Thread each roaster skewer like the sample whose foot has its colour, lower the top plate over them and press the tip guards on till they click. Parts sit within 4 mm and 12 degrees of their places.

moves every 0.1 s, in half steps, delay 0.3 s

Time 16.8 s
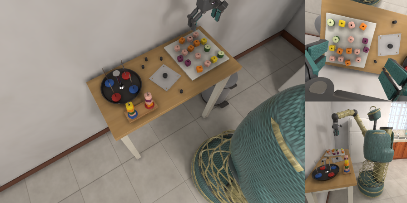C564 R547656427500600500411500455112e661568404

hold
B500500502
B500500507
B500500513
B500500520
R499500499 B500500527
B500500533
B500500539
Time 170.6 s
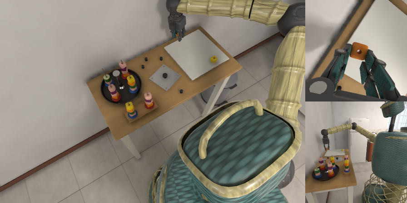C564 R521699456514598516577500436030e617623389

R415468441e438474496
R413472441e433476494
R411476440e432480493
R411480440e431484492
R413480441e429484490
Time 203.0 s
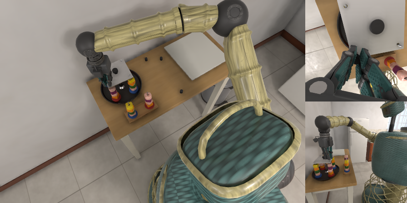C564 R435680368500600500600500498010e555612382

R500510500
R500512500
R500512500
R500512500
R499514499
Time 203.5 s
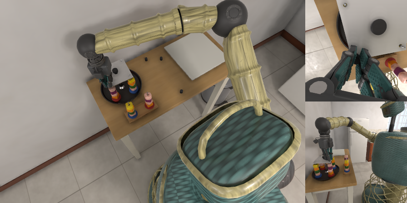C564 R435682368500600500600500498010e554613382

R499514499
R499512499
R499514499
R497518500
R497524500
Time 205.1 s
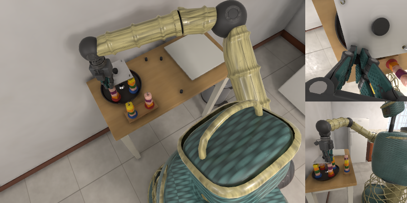C564 R435685368500600500600500498010e554614383

hold
R500500500500500500511
hold
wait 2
R499494499500500500505
R499476499
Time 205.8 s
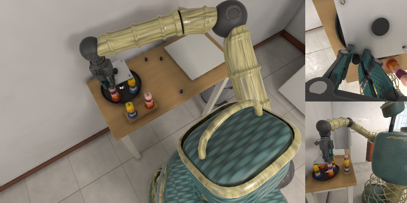C564 R435685368500600500600500498021e555614383

R508460500
R537452502e537482499
R568460507e565484507
R594484509e589488514
R605506509e601496516
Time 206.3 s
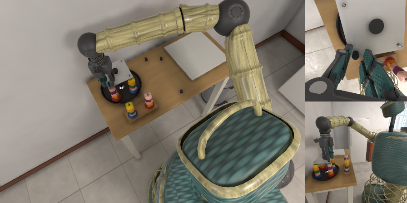C564 R437679368500600500600500498026e556611382

R608520509499500499500e602504515
R608524509e601510513
R606528511e601514511
R605532509e601516508
R605536509e601520505
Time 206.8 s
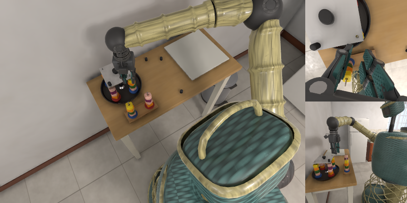C564 R463678371499600500600501498026e580609385

R603538508e599524501
R602542509e598528497
R599546509e596530495
R596550509e593534492
R591556507e586538491
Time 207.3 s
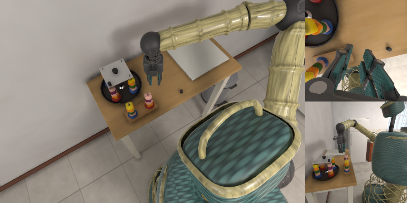C564 R492688373499600500600501498026e609614386

R584562505e578540491
R569564506e565538493
R548560505e544534498
R531552502e524528501
R516538501e510520504
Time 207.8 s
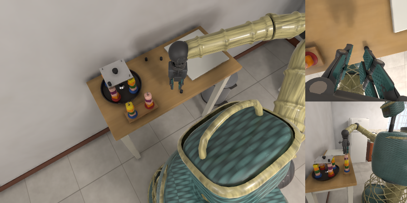C564 R517703375499600500600501498026e634624384

R506526500
hold
hold
hold
hold
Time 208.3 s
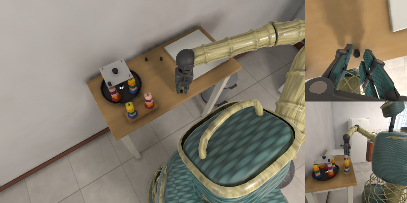C564 R524714376500600500600500498026e641631384

R500516500
R500530500
R500532500
R499526501
R500514500
hold
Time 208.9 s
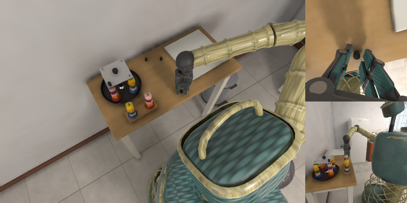C564 R524718376500600500600500498026e641632385

hold
R500500500500500500474
hold
hold
hold
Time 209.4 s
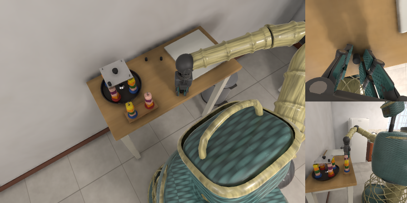C564 R524721376500600500600500498026e640633385

hold
hold
R499478499e504498496
R497454500e505486491
R492426500e500468486
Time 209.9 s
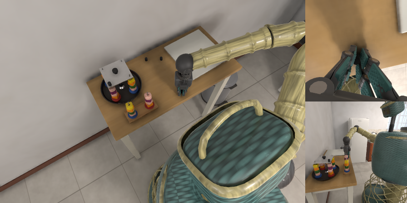C564 R524721376500600500600500498011e640633385

R480408503e490456485
R458406507e466452492
R435412510e443452501
R418426510e422458509
R408436512e413464513
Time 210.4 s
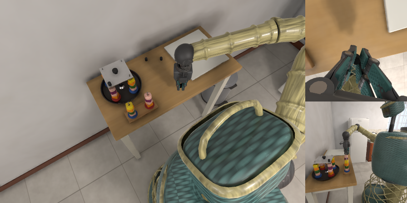C564 R521704377500600500600500498011e640627383

R400448515e405468512
R397456515e401474511
R396464516e400480509
R393468516e398484508
R391474515e395490505
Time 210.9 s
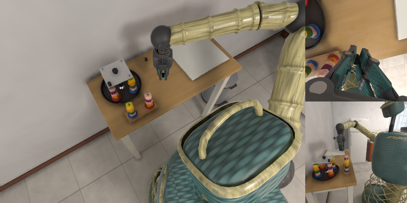C564 R497686380501600500600499498011e619616385

R390478516e395494502
R390482516e395498499
R390484516e394500495
R389490515e394506492
R389494515e394510489
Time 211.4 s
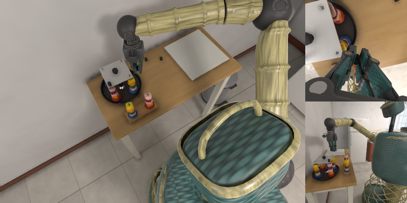C564 R467677385501600499600499498011e590612387

R391500518e394514487
R398506516e399518484
R413512513e415522485
R431516511e432520487
R456518508e457516492
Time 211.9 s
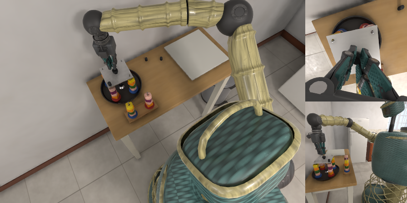C564 R437675389501600499600499498011e560614385

R476520505e477514498
R492512503
hold
hold
hold
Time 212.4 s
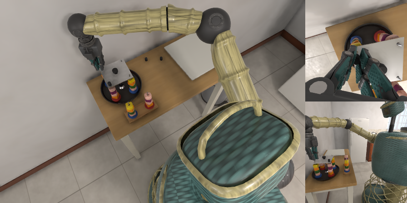C564 R423680391500600500600500498011e543619382

R500502500
R501504501
R503506500
R503510500
R500512500
R500510500
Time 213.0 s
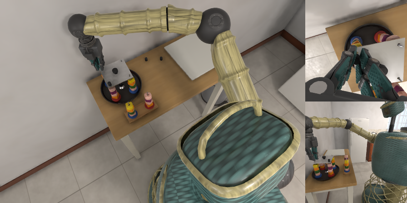C564 R423680391500600500600500498011e543620382

R500510500
R500510500
R500512500
R500512500
R501510499
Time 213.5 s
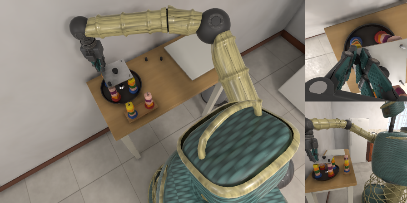C564 R423683392500600500600500498011e544620382

R499510499
R499514499
R499518499
R499522499
R500528500e497516509
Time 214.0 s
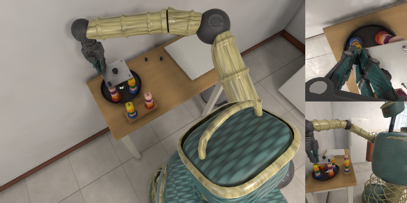C564 R423685392500600500600500498011e544621383

R500532500e499518510
R499502501500500500500e499498499
hold
hold
hold
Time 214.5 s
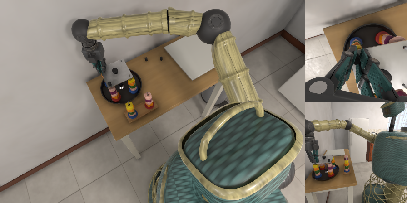C564 R423686391499600500600501498011e544622383

hold
hold
R500500500
hold
hold
hold
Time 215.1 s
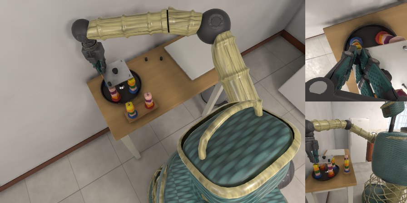C564 R423686391499600500600501498011e544621383

R500500500500500500510
hold
hold
hold
R499500499500500500505
R500486500500500497500
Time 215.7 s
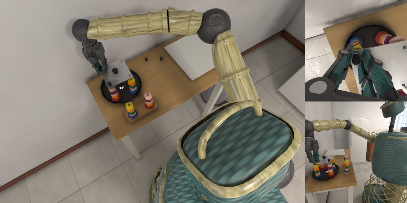C564 R424686392499600500600501498021e544621383

R500468500
R517452508
R541444523e541478503
R570456540e565486516
R587482551e583494524
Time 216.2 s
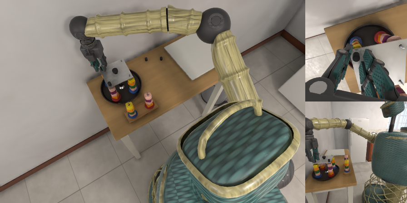C564 R424681392500600500600500498026e544620382

R594502555e591500526
R596510553e590504525
R596516553e590510522
R594520555e587514519
R593526553e584516517
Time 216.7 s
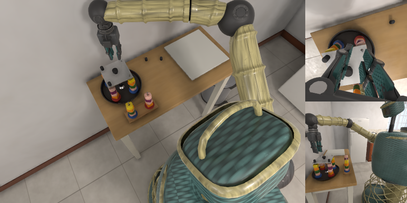C564 R445675404500600500600500498026e562616386

R592532552e582520515
R590540550e579524513
R586546549e575526511
R582554548e570530511
R577562544e565534510
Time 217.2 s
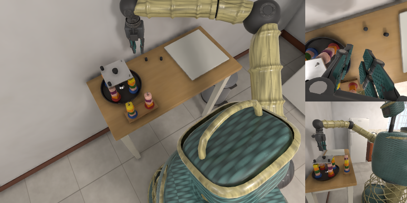C564 R471682418500600500600500498026e587620391

R567572537e555538509
R554580530e544538509
R537576522e529538511
R523568514
R511554505
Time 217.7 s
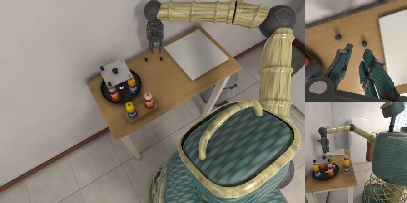C564 R492699430500600500600500498026e606629394

R504536501
R500520500
hold
hold
hold
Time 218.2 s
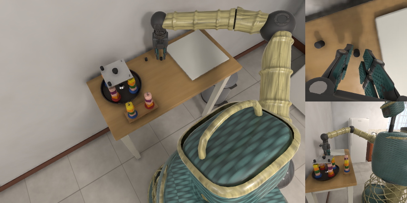C564 R497714433500600500600500498026e610637396

R500514500
R501530501e502520507
R501532501
R501526499
R500514497
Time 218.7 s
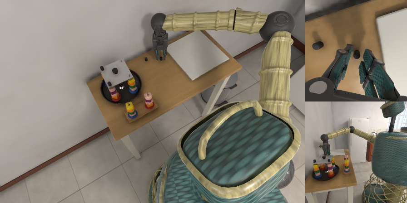C564 R497717433500600500600500498026e610637396

hold
hold
R500498500500500500474
hold
hold
hold
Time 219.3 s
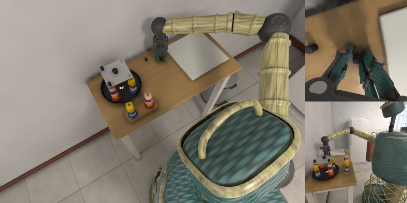C564 R497721433500600500600500498026e610640397

hold
hold
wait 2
R500482500
R497460497
R490432487e498472490
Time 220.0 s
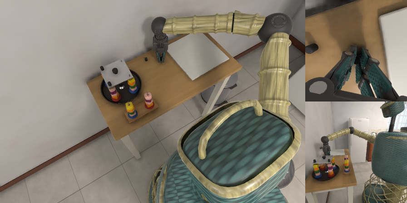C564 R497721433500600500600500498010e610640397

R481416474e493464487
R468416455e483456486
R456424439e470456488
R446434429e464458488
R445444425e462460488
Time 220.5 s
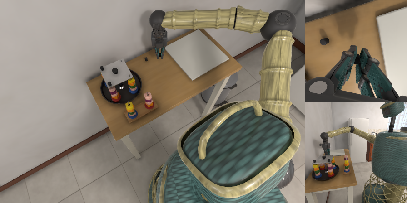C564 R495708431500600500600500498010e610634395

R443450423e456462488
R442452422e454464487
R440458418e452468487
R440462418e449468484
R442466419e449470484
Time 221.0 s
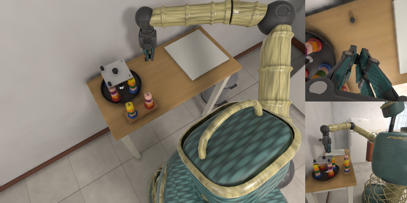C564 R481690412500600501600500498010e600622392

R445472425e449474484
R452480435e454480487
R461488446
R474498464
R483506478
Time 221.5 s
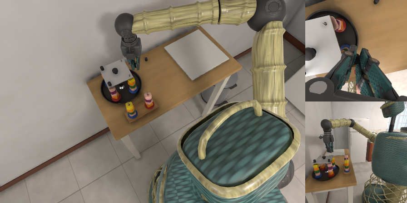C564 R465680389501600500600499498010e585613387

R493506490
hold
hold
hold
R499504499
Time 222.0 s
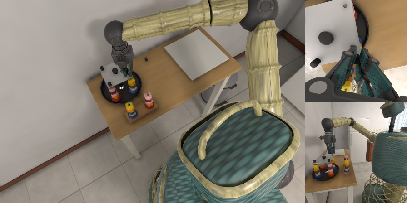C564 R458680380500600500600500498010e578611386

R500508500
R500510500
R500510500
R500510500
R500510500
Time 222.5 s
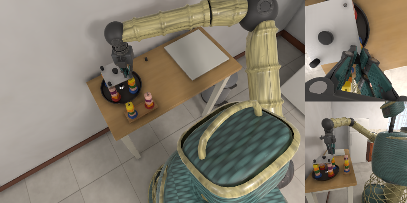C564 R458681380500600500600500498010e578611386

R499512499
R499512499
R499510499e502510507
R500510500
R500512500
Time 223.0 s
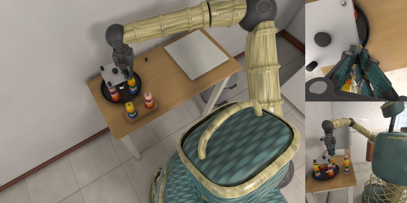C564 R458684380500600500600500498010e578612386

R499516499
R499522499
R499524499
R499530499
R499502501500500500500
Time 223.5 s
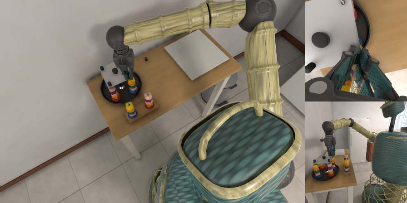C564 R459685380500600500600500498010e578613387

R497502500
hold
hold
hold
hold
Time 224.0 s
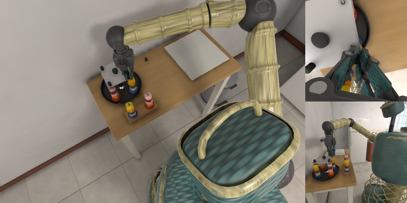C564 R458685380500600500600500498010e578613387

R500500500500500500500
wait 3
R499500499500500500511
hold
hold
R500500500
R500500500500500500505
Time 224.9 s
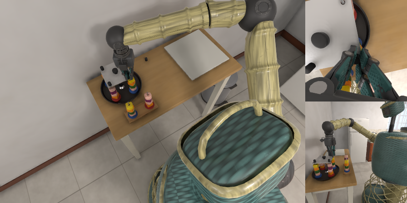C564 R458685380501600500600499498012e578613387

R500490500
R499472499
R503458514499502501500
R511450535500508500500e518490495
R520470563500518500500e521500501
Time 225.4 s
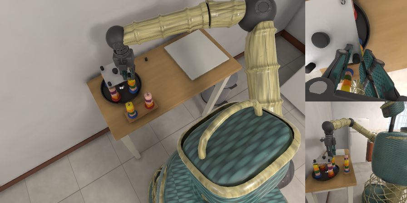C564 R458684380501600500600499498026e578612386

R524504584500526500500e523510508
R529530594500528500500e523520514
R529540594500530500500e519524515
R526546589500530500500e516526515
R526552586503530500500e512528517
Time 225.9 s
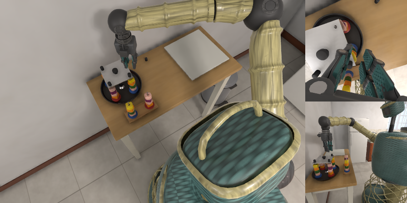C564 R462677393500600500599500486026e582611386

R524560582503530500500e509532517
R523566577501530499500e506534517
R520572569500530500500e500534517
R515574559501528501500e502534516
R512570542503524500500e499530513
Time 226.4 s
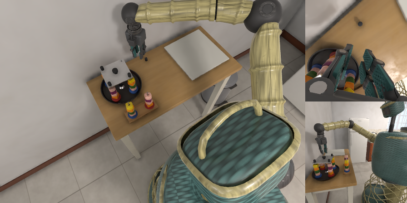C564 R470690418500600500591500458026e586619391

R509562528503520500500e497526511
R505550513501514499500
R502534504500508500500
R500518500
R500508500
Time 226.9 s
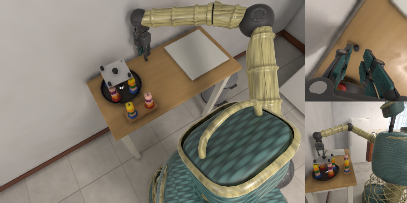C564 R474709432500600500578500437026e586628395

hold
hold
R499502499
R500514500
R503528500
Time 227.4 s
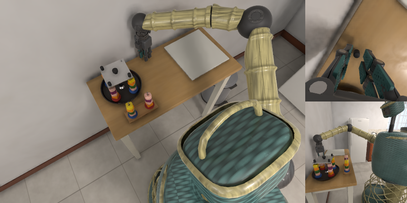C564 R474715433500600500576500434026e586630396

R501530499
R500524500
R499512499e502510504
hold
hold
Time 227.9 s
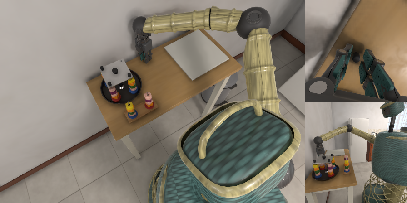C564 R474720433500600500576500435026e585632396

R500500500500500500474
hold
hold
hold
hold
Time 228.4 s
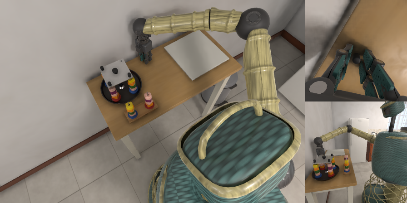C564 R474721433500600500576500434022e585633397

hold
R500482500
R499462499
R496436496e503472489
R491418492e500466486
R483410483e493460482
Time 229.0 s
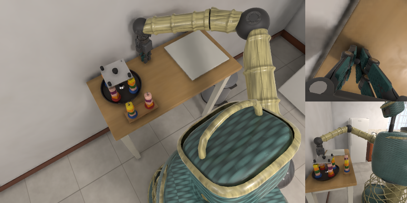C564 R474720433500600499576500434011e586633397

R473410471e484456479
R462418458e474458478
R454426453e467462479
R447436446e461466480
R442446439e456470480
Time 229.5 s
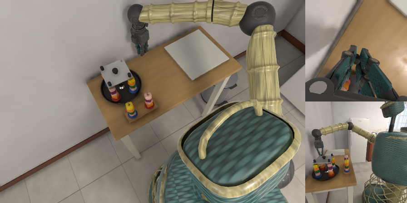C564 R470696428500600500576500434011e583620391

R441460438e454474478
R445470442e457480481
R452480449500500500500e462486485
R461488460e470490488
R473498471e477496492
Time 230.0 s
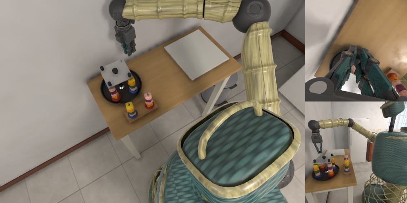C564 R456682414500600500575500434011e573613386

R483502481e486500497
R490502490
R497502497
hold
hold
